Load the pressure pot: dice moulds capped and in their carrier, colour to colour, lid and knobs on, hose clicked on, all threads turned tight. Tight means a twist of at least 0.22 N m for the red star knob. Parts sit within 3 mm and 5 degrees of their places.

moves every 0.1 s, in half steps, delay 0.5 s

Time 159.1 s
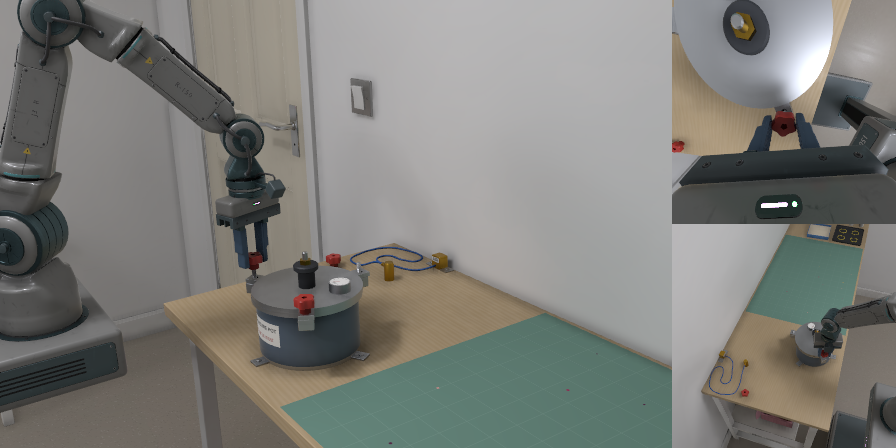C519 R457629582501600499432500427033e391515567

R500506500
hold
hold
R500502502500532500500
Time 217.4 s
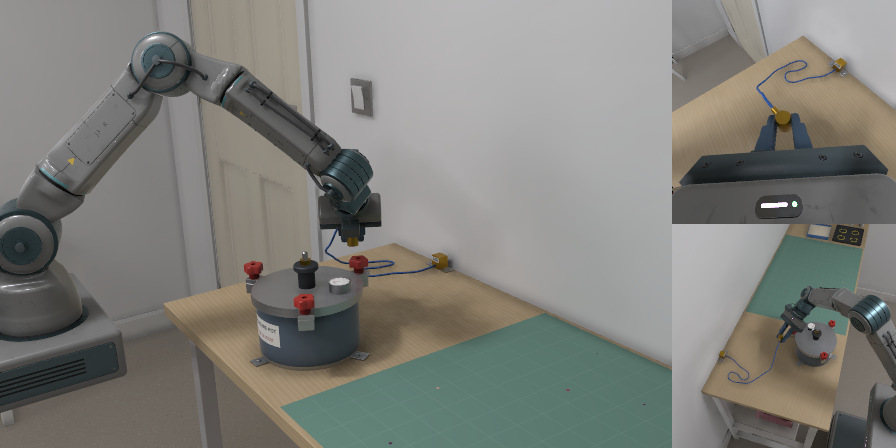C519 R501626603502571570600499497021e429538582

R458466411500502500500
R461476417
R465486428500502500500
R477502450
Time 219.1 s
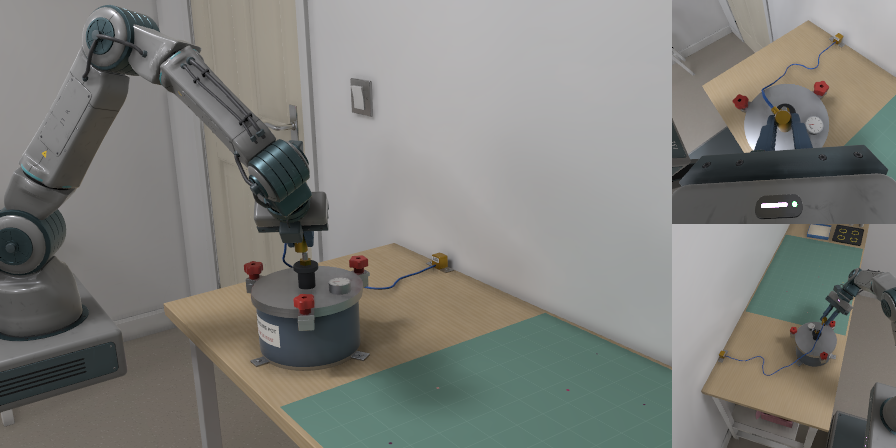C519 R480612561505571570600500493021e416527565

R500520500
R500520498
R500522500
R500526500
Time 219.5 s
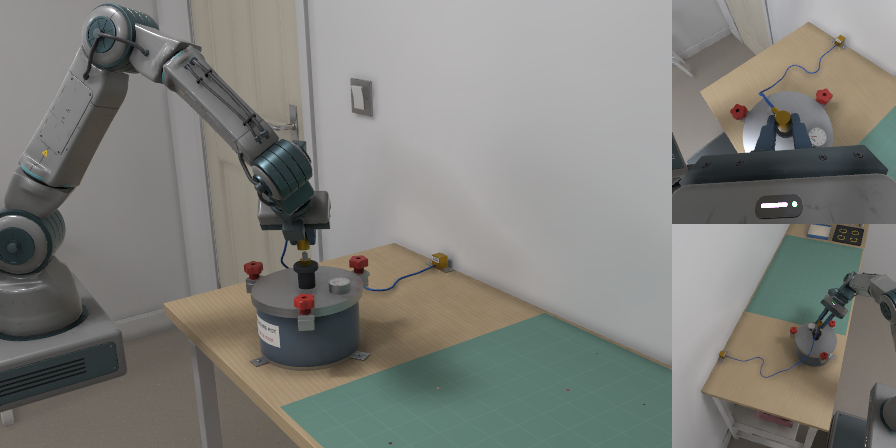C519 R481614568505571570600501492021e415526568

R500526500
R500530500
R500528500
hold
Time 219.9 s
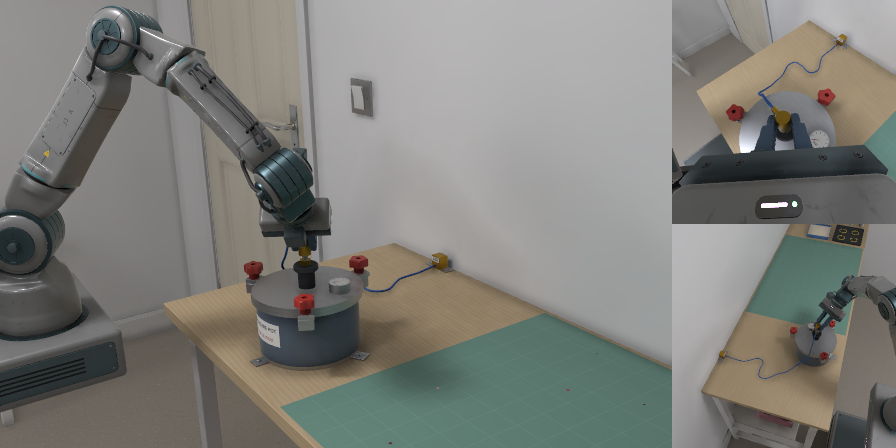C519 R481617569505571570600500492021e417527568

hold
R500514500
R500508500
R500500500
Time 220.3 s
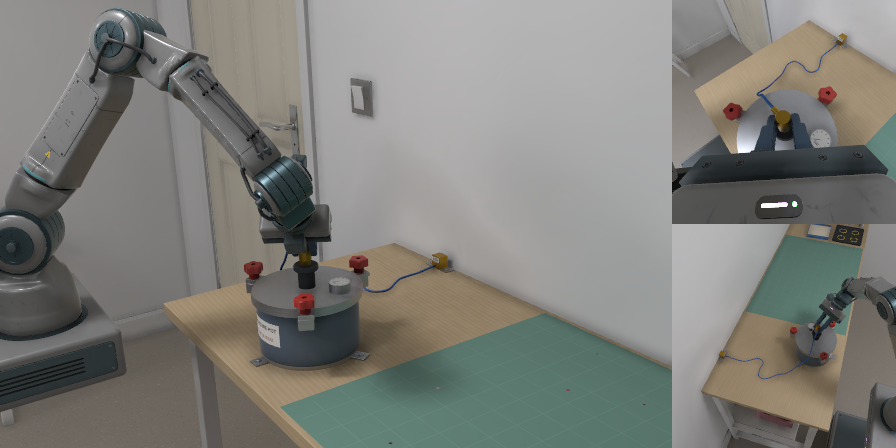C519 R481620569506570571600500492021e418528568

R500496500
R500494500
hold
hold
R500500500
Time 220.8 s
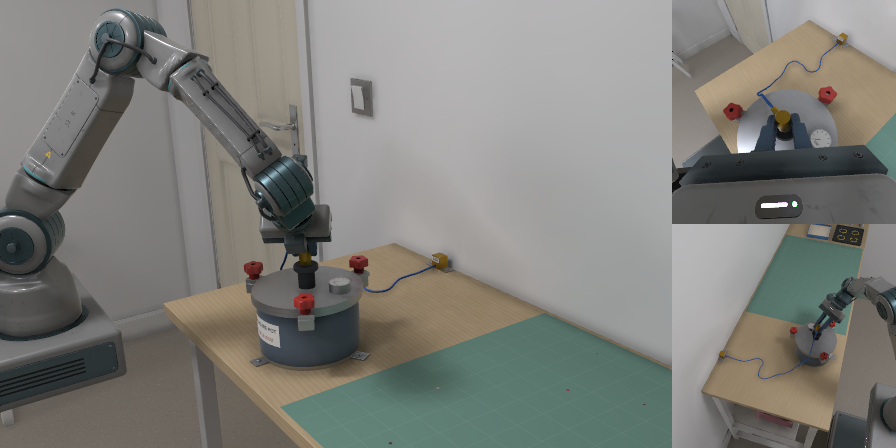C519 R481620569505571571600500492021e418528568

hold
hold
hold
R500500500500500500519
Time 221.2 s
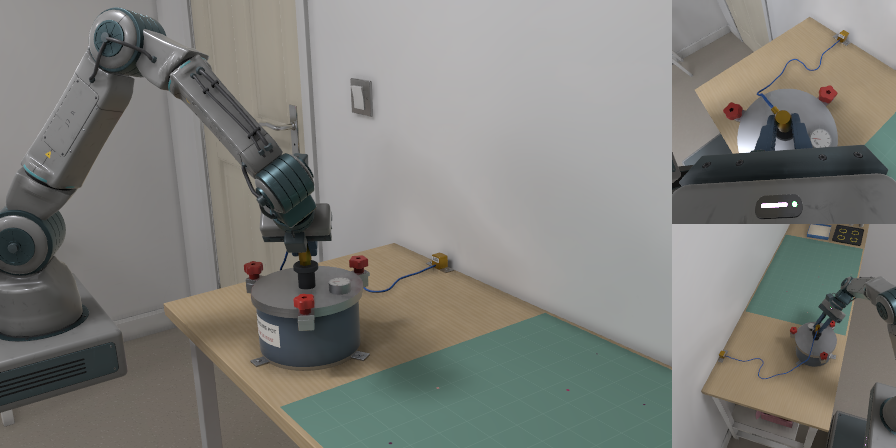C519 R481620569505572569600500492021e418528568

hold
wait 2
R498494496
R499482486
R498466474
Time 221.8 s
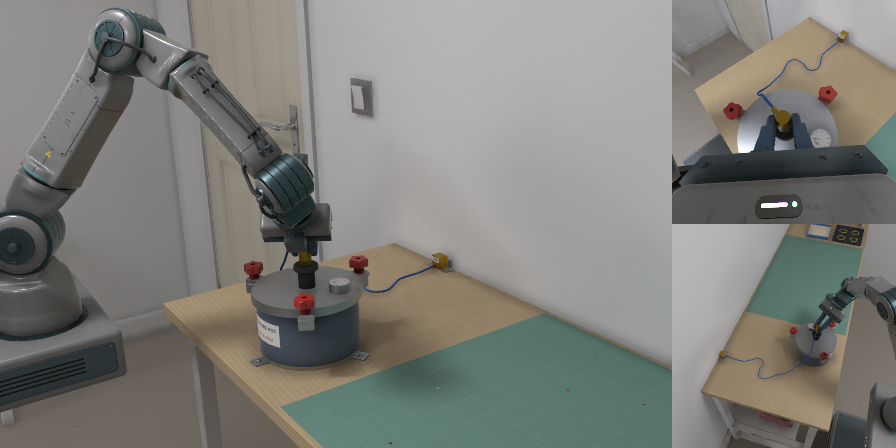C519 R481619569505572570600500492036e418528568

R497448460
R495434452
R495426448
R497428452
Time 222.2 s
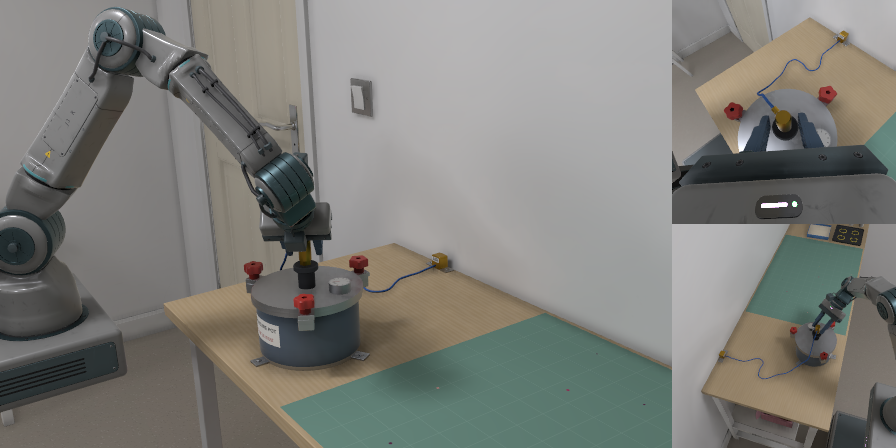C519 R481619569505572570600500492040e417528568

R497436456
R496446464
R498462476
R499478486
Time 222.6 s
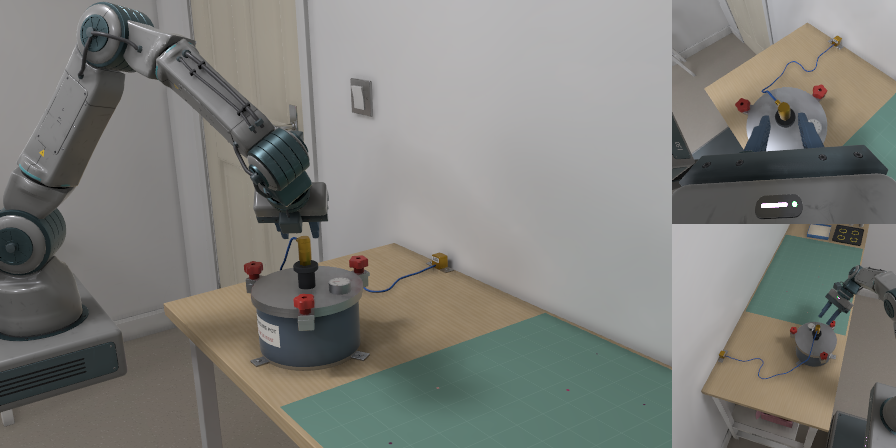C519 R480607560505572569600500492040e414525565

hold
hold
hold
hold
